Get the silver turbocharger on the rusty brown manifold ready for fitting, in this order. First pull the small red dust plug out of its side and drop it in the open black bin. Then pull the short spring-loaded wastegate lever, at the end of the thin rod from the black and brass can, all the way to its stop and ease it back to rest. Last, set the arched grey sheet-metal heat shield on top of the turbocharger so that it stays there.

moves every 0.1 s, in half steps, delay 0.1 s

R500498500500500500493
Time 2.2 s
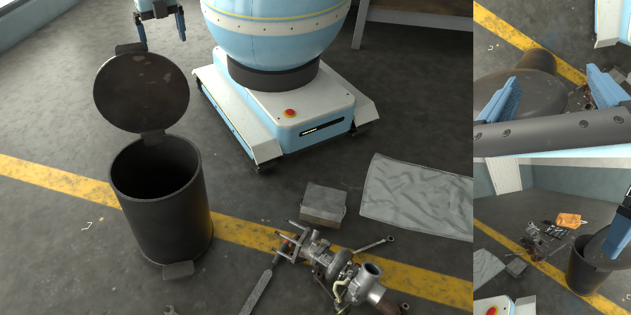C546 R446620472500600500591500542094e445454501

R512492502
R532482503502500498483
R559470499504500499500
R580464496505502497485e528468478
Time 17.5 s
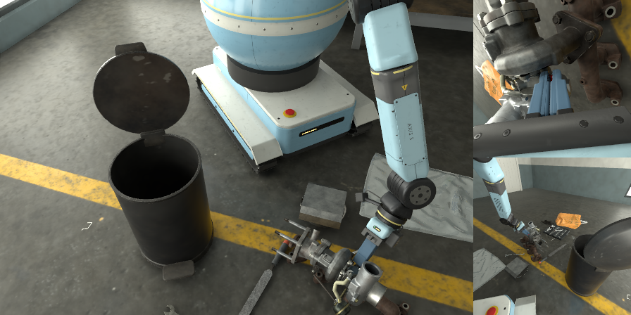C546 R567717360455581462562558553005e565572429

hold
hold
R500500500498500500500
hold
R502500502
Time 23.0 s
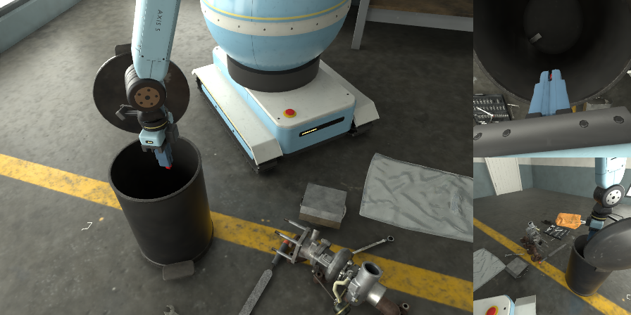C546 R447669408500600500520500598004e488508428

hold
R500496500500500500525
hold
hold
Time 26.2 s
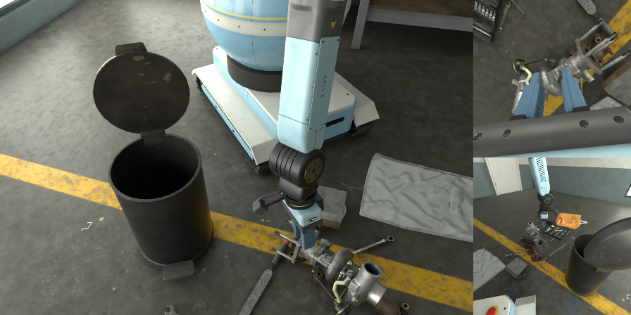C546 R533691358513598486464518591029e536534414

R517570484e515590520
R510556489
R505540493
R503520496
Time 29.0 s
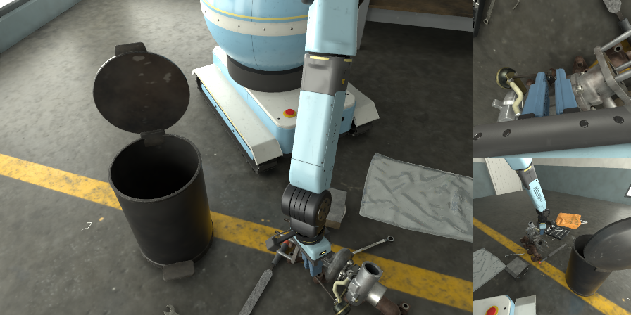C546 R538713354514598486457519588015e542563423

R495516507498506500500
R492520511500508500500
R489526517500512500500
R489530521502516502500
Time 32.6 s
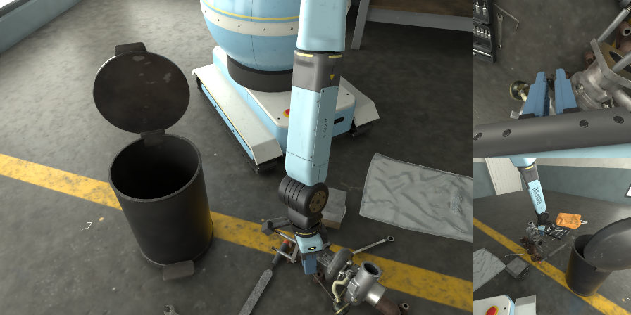C546 R535713355511596476490525596014e538559422

R491550559
R493550562
hold
hold
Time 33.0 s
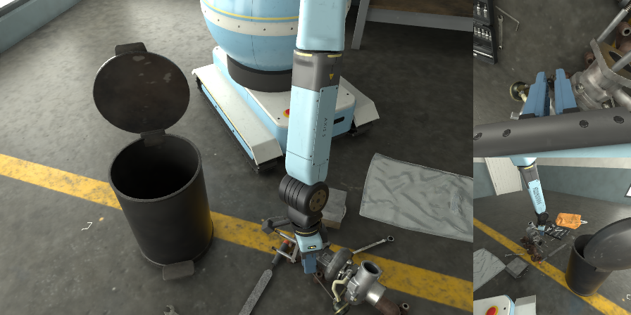C546 R535713356510596475491526596014e537558422

R493550560
hold
hold
hold
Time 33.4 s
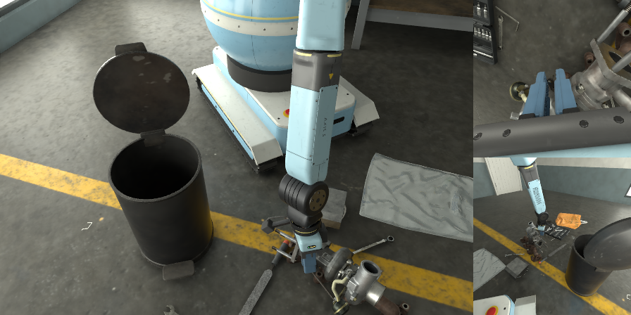C546 R535713356511596475491526596014e537558422

hold
R493548558
R493546558516502504500
R495546558516508504500
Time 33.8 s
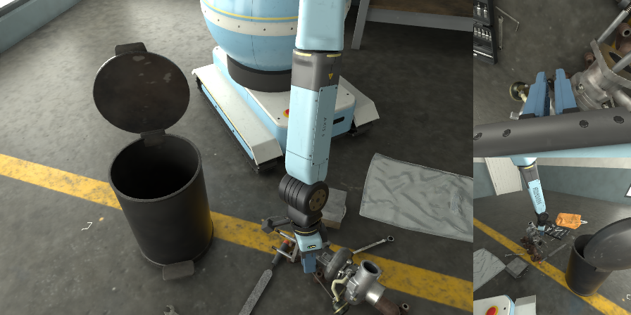C546 R535713356510596475491526596014e537558422

R495546558516512504500
R500546555514514502500
R500546553514512502500
hold
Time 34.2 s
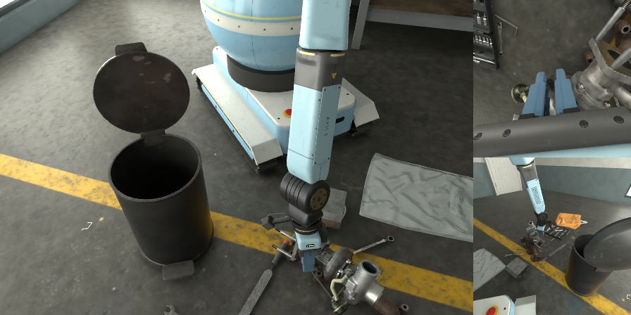C546 R535713357508596475499525597015e539557421

hold
R502546553512502502500
hold
hold
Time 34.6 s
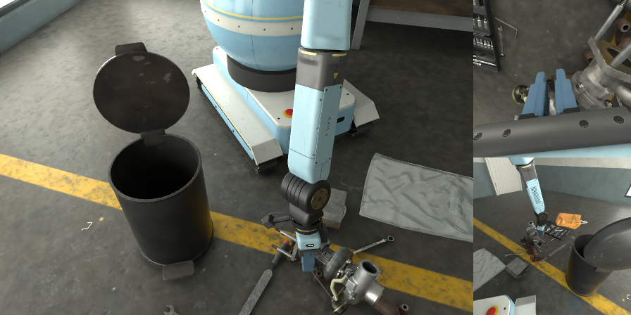C546 R535713357508597475501525597015e539557421

hold
R502548553
R502550553
R502550555
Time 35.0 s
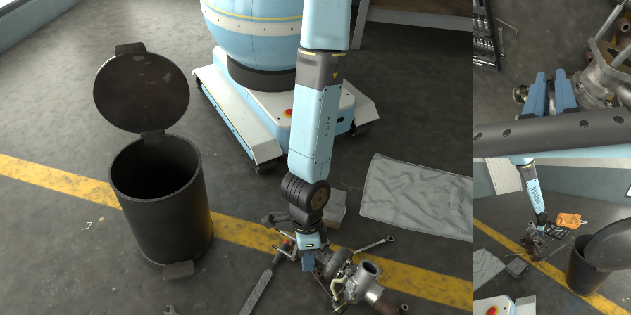C546 R535713357508596475501525597015e539557421

R504550557512502502500
R503550559510504501500
R503550559510506501500
R503550559510506503500
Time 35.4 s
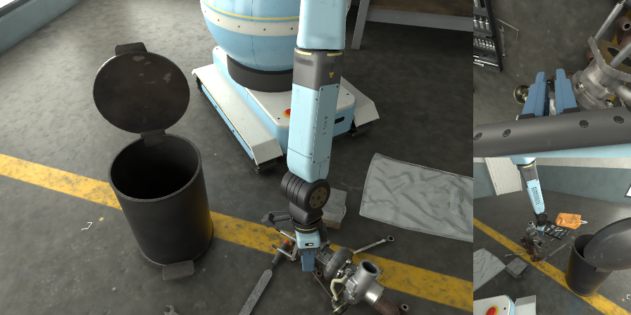C546 R535713357507596473504527596015e536557421

R505550559510506503500
hold
R505550559
hold
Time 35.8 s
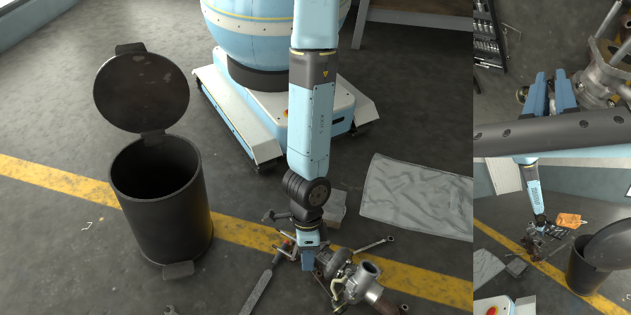C546 R534713357506595470507529595015e534556421

hold
R505552559
R505552561516502500500
R505552561516504500500
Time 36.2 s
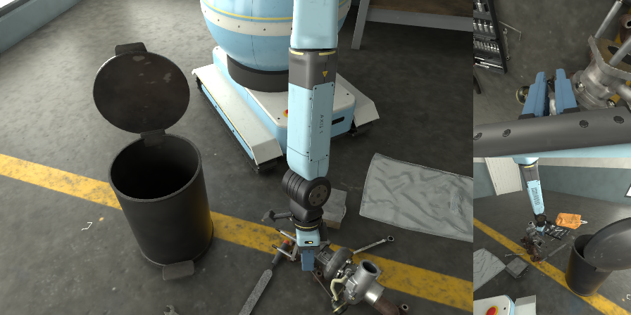C546 R534713357506595470507529595015e534556421

R507552562516504502500
R507552562514502502500
hold
hold
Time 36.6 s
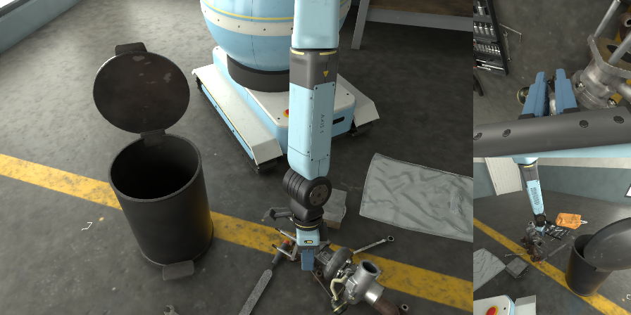C546 R534713357505595470510530595015e534556421

hold
R506550557516494502500
R504548553518486503500
R505546549516482502500
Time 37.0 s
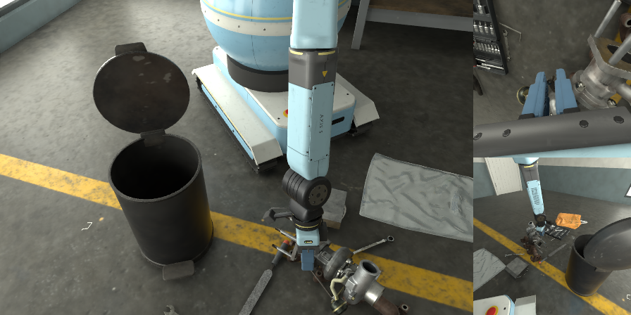C546 R534713357506595470507529595015e534556421

R503544547516482502500
R504542543514482502500
R502540541514484504500
R503538537514484502500
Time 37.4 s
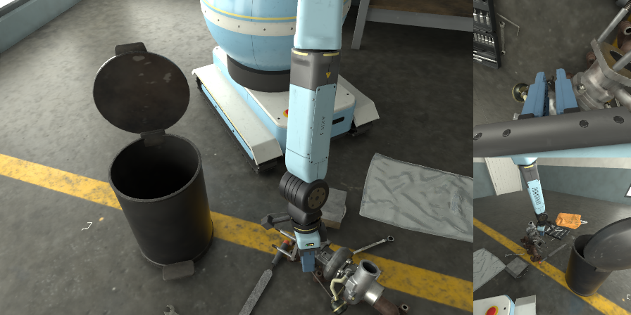C546 R534713356509596473495527596016e536557421

R503536535514482502500
R505534533512482502500e518534513
R505530531510484503500
R506528527510482501500
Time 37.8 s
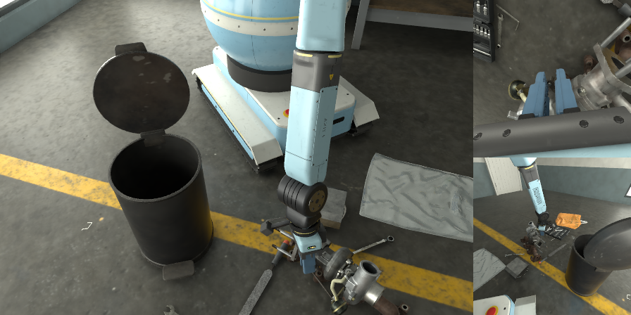C546 R534713356511597476484525595015e537559422

R507522523510480501500
R509518522510478501500
R509514520510478501500
R512510516510480500500
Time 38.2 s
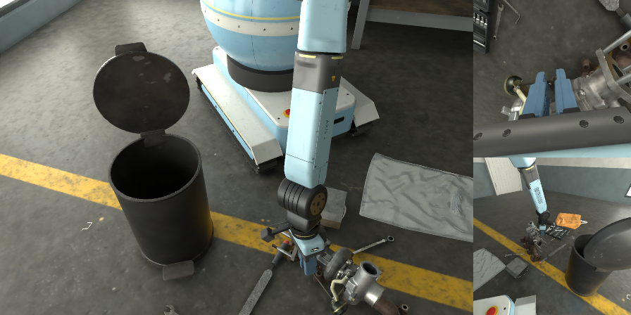C546 R535713355512597480469523592014e539560422

R514506512508480499500
R517502509506478499500
R519500507505480497500
R518502505503488496500e511512506
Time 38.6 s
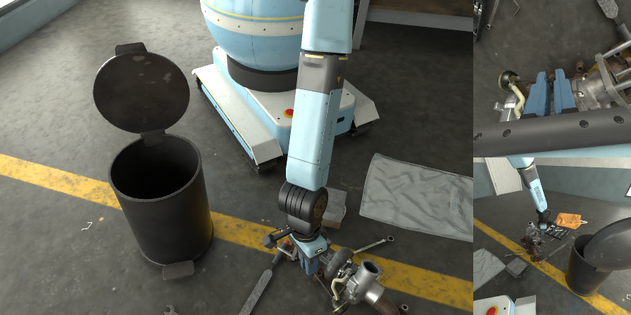C546 R535713355513598484456520588012e541561422

hold
hold
hold
R500496500500500500500
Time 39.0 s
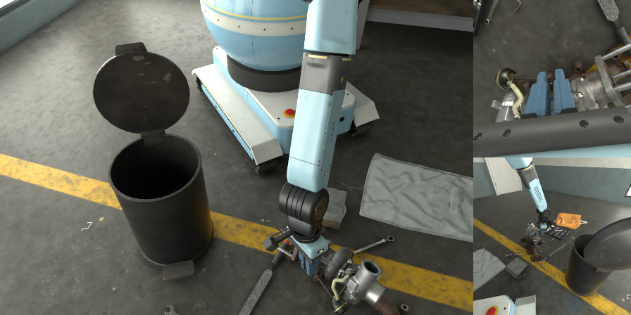C546 R536712355513598485453519586012e542562423

hold
hold
hold
hold
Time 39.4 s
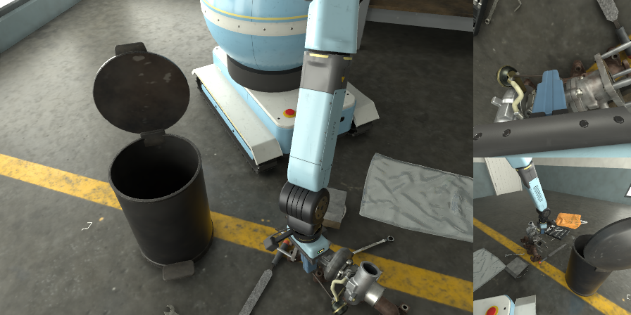C546 R536712354513598486453519586000e543561422

hold
R500498500
hold
hold
hold
R500496500
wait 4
R500498500500500500525
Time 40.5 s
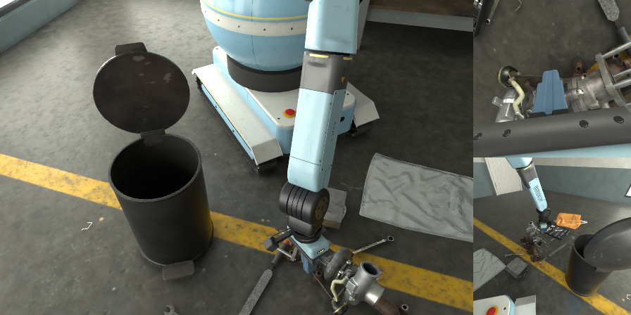C546 R536712354513598485453519586000e543561422

hold
hold
hold
hold
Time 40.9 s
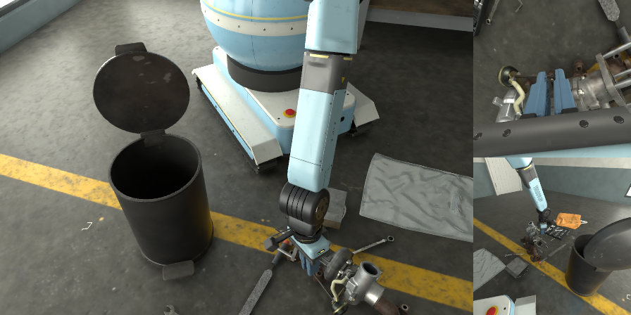C546 R536712354513598485453519586017e543561422

hold
hold
hold
R503480509501502496500
R504458515501502494500
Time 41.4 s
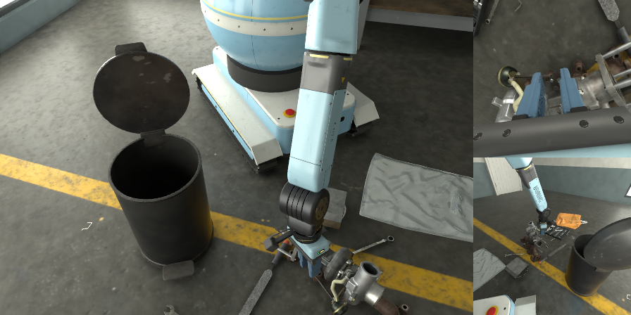C546 R536711355514598486453519586025e542560422

R500430512
R496410512500498500496
R493400507
R491406505502500500495e481398479
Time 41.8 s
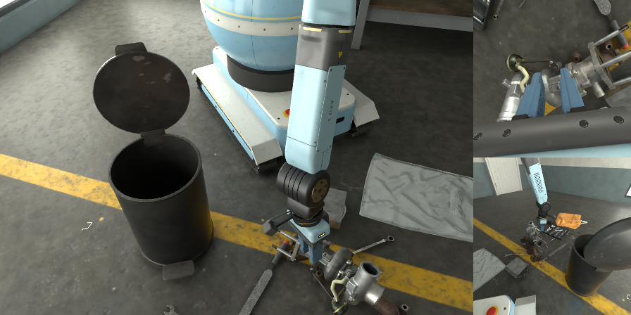C546 R536697357515598485454520586025e539544417

R493426503e486424488
R497448504e493448493
R500474502e501476496
R498488502e500494498
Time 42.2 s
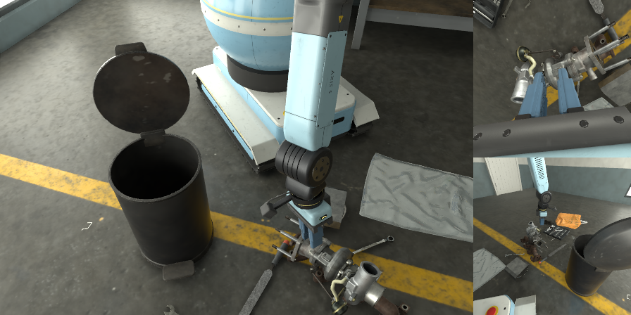C546 R535684358515598486454519587020e536527413

R500496500e502500500
Re500502500
hold
hold
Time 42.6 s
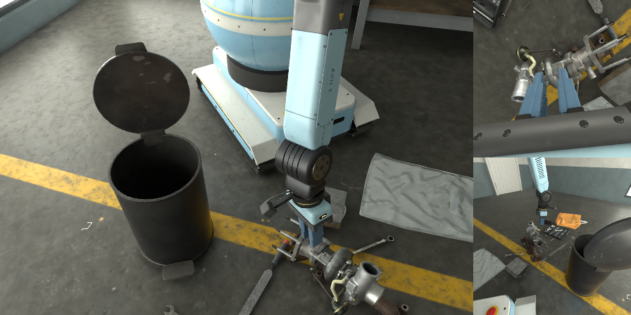C546 R535684358515598486454519587020e536526413

hold
R499498504500500498500
R503500509500502498500e500502500
R504504515501504496500e502504500
R509508522503506494500e500506500
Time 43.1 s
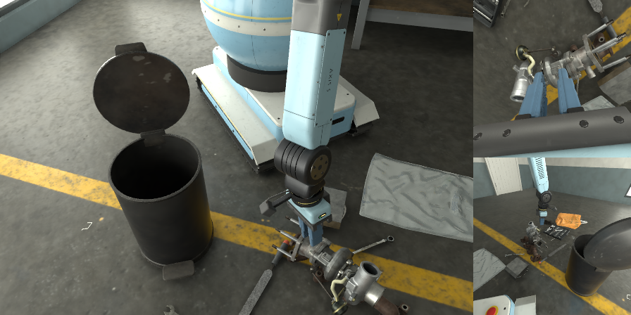C546 R535684359516598486455519587020e535526413

R508512529503508494500e496506501
R511514534503508492500e496506501
R512516538503510492500e494508501
R514516543503512490500e493508503
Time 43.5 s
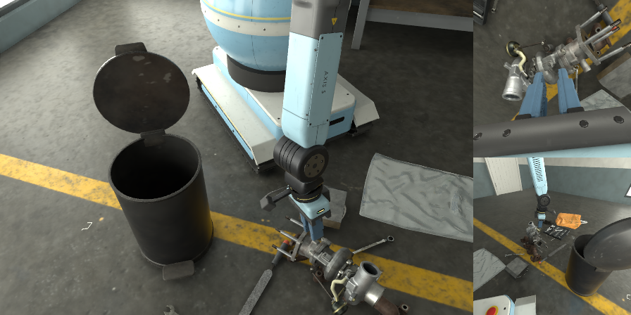C546 R537688366520597488462519590020e535527414

R515518547503514490500e493510503
R515520551505516491500e491510503
R514520555505516491500e491512503
R514518557503518490500e491510503
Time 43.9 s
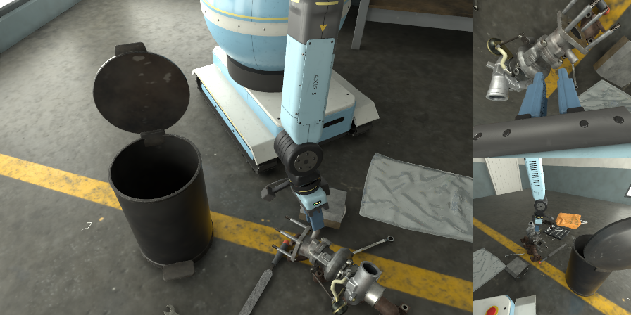C546 R540692376525596488473519595020e533529414

R513518559503520492500e491512503
R511520560505520493500e491512503
R509520562505520493500e491514503
R507518564505522495500e491514503
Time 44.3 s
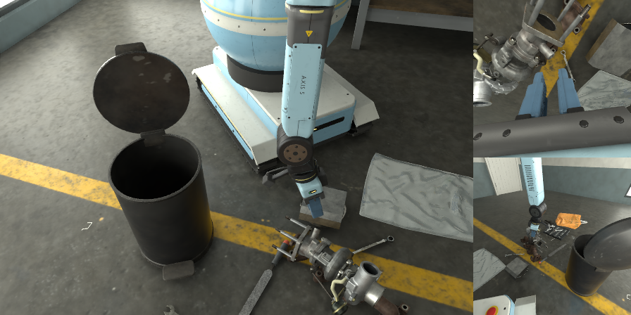C546 R543696387528595487486517598020e531531415

R504518565505522497500
R502516565506522499500
R500516567506522501500e491512503
R498514566506520503500e489512504
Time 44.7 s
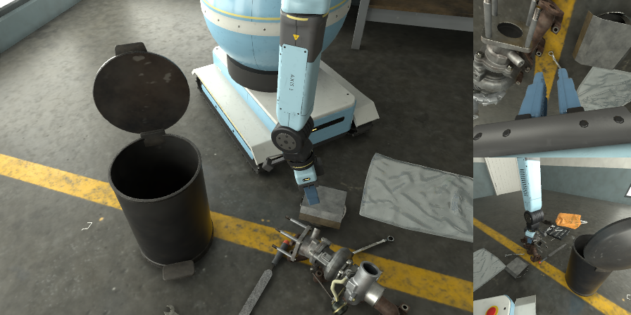C546 R543701401528595487503513599020e529533415

R496512568508520503500e487512504
R494512566508520503500e489512504
R492510566507518505500e491512505
R492508564507516505500e491510505
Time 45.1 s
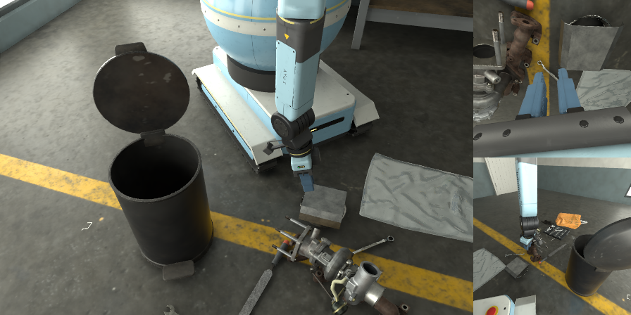C546 R542704416523597488518508598020e527536416

R493506562509516505500e491510503
R491504557509514507500e493508503
R492502551507512507500e493508503
R495502548507510505500e493508503
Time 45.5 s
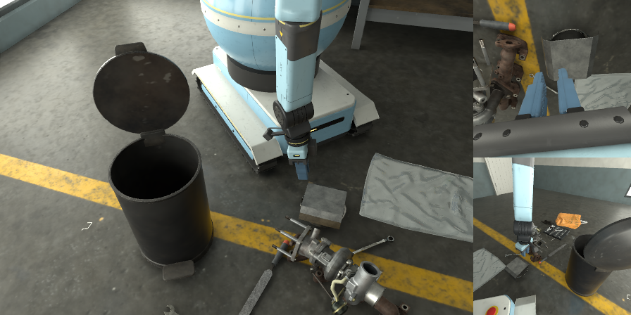C546 R541705427518598491527504596020e526537417

R496502542507510505500e495508503
R495500536505508505500e498506502
R496498530504506503500e498504502
R497498522504504503500e498504502
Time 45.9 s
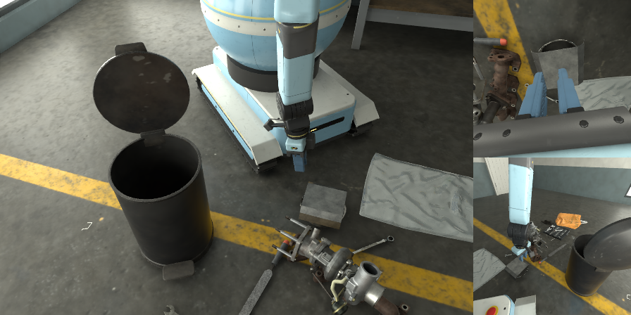C546 R540706435514599494533501594020e525539417

R498498514
hold
hold
hold
R500516500
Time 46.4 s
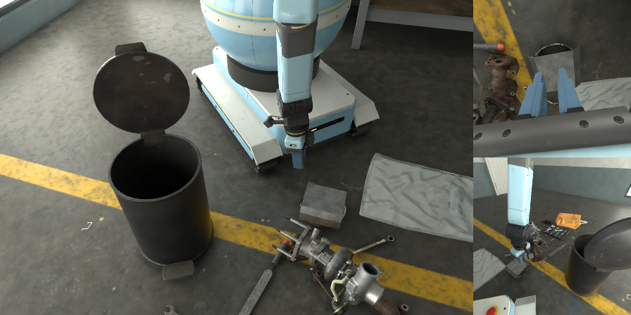C546 R539706438513599495534500594020e524539418

R500538500
R500562502
R500576500
R500584500
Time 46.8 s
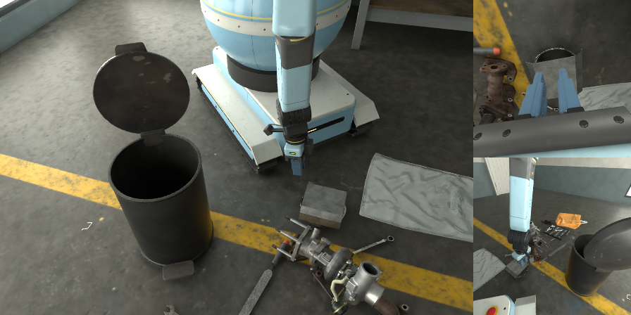C546 R539716438513599495534500594020e524546420

R500586498
R502580498
R504570499500500500500
R506558499
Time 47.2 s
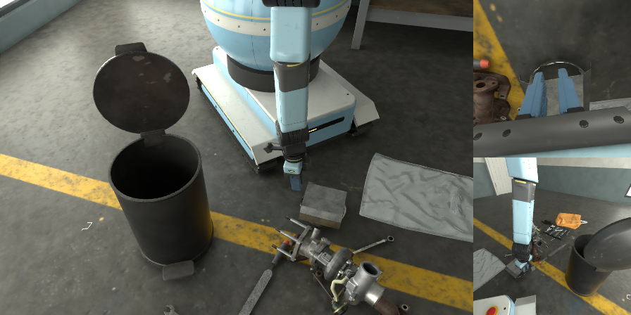C546 R540734437513599495534500594020e524564426

R508544499
R513524496
R515508494
R517500492
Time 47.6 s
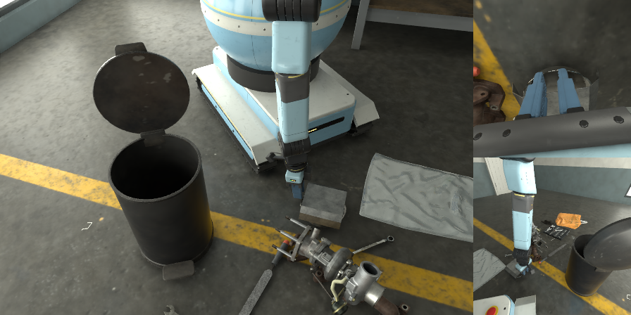C546 R542742437513599495534500594020e525573431

R517498494
R515498494
R513498494
hold
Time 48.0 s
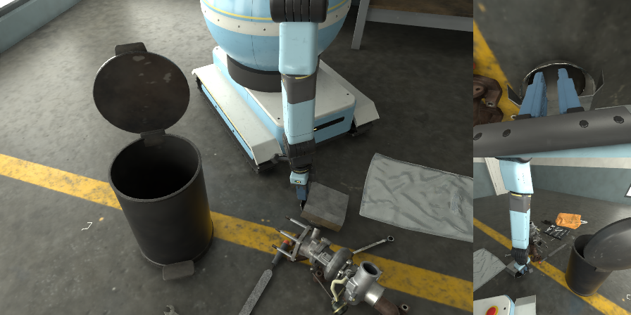C546 R545743436513599495534500594020e529573431

hold
hold
hold
R487482504
R477468503498498502500
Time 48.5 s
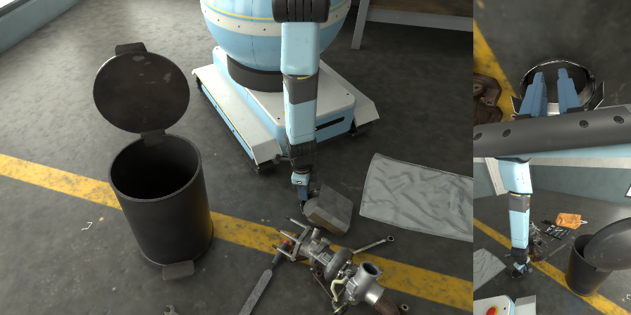C546 R546743435513599495534500594020e530573430

R483466479491494503500e500472484
R499476451483490504500
R510482433477488505500
R517486430477488505497
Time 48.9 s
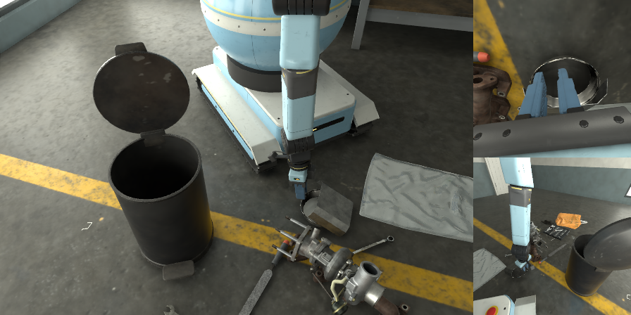C546 R543737431512599490531506595020e530568427

R515488440481490505500
R511490455485492504497
R506494477
R501496492496498501500
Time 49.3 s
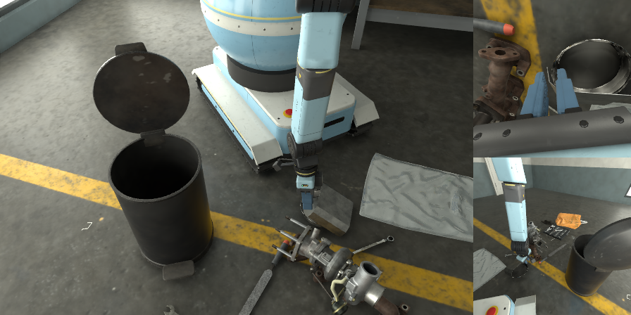C546 R546735418510597477523520595017e540567425

hold
hold
hold
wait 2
R499514496500500502500
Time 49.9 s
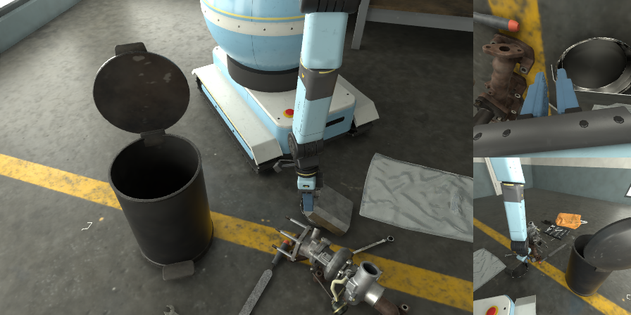C546 R546735417510596475522522595017e541567425

R497528493501500504497
R499534494
R501530492
R501526492
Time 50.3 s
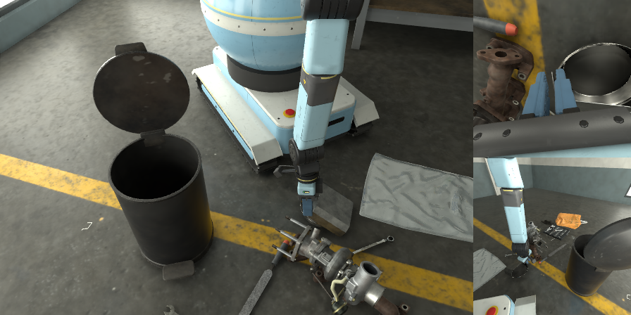C546 R546741416508597476521522595014e543572428

R501522492
R501512496
hold
hold
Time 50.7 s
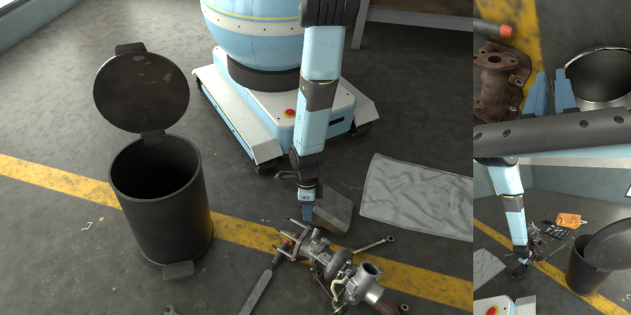C546 R546745415508597476522522595014e543577431

hold
R500496500500498500486
hold
hold
R500498500
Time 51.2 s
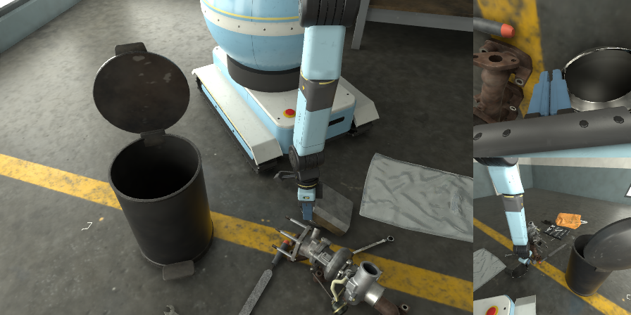C546 R546745415508597476521522595002e543577431

hold
hold
R500476500
R500454500
R500434498e503440466
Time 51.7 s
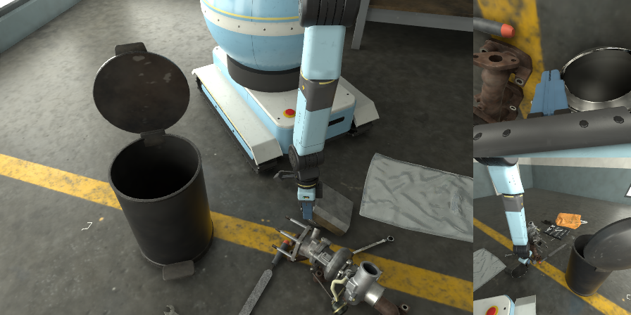C546 R546744415508597476521522595001e543575430

R500426500e499432465
R499418496498502500500e495426465
R497414491494504497500e489426468
R494408483487506494500
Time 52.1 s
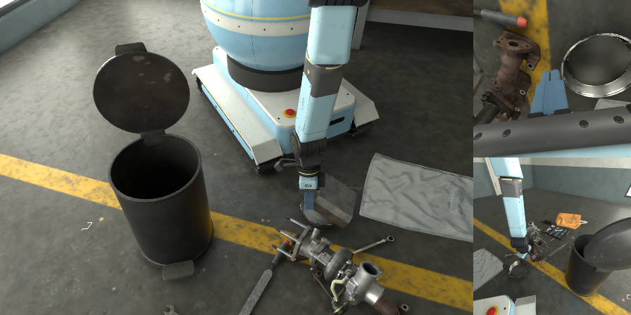C546 R546727414507596475522523595001e544557421

R492404474481506491500
R489402464475510488500
R484404455472512486500e435438488
R479412440472514482500
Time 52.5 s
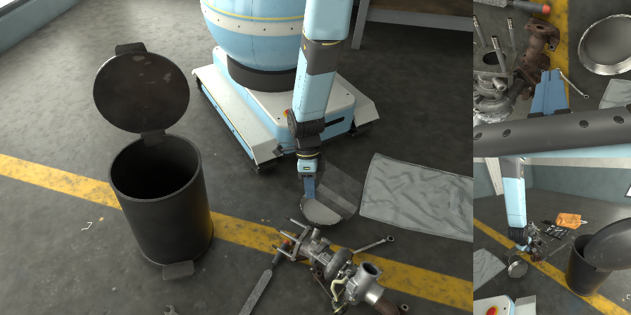C546 R544710409511592462528534590001e539545417

R471426427477516480500
R464448414483518477500
R461468407490518474500
R458486403498516475500
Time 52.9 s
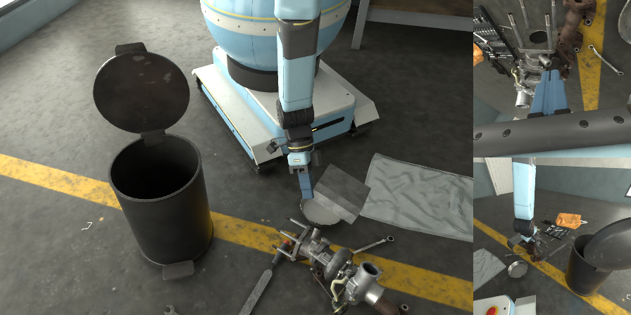C546 R539695395517583446543543579001e523536417

R458498405502514474500
R460504405504514474500e402534546
R457508409502516476500e405550554
R465522420501514478500e420572559
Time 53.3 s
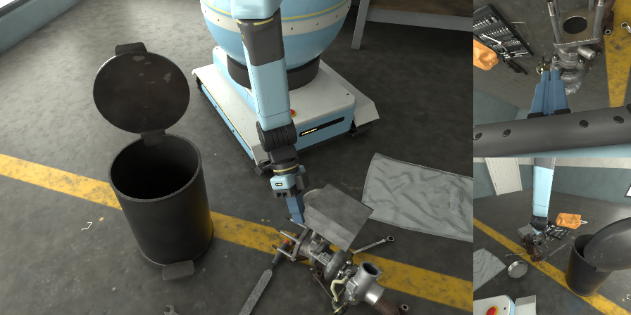C546 R529695372525579443560533573001e499541427

R471538437501510480500e438592563
R482550459498506486500
R489554480496504489500
R499548496
